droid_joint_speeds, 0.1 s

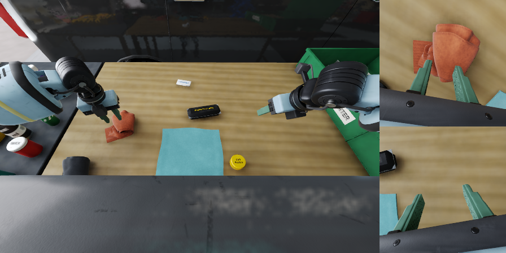R joints 114 69 -97 129 -114 70 54, 468 -287 140, 42 7 -91, 18 -98 1, 65. L joints 94 57 -79 108 -103 88 68, 478 307 79, 4 2 -100, 31 -95 -1, 36. Torso joints 441. Base. Head 0 58. Camera 163 1 519, 53 0 -85, 0 -100 0

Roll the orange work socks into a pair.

[0.00, 0.00, 0.00, 0.01, 0.00, 0.01, 0.01, 0.41, 0.21, -0.61, -0.21, -0.23, -0.20, 0.70, 0.34, 0.67, 0.000, 0.000, 0.000, 0.00, 0.00, 0.00]
